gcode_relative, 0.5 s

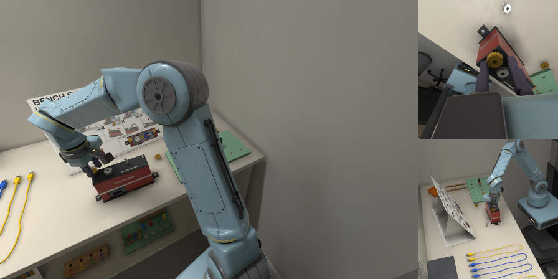R 511 179 123, 0 1 -100, 75 -66 0, 31. Base. Camera 5 130 549, 59 -50 -64, -64 -76 0

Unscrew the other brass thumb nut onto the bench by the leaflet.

G91 G1 X20.5 Y-19.4 Z0.4
M100 (base) -0.1 -0.4 -0.1
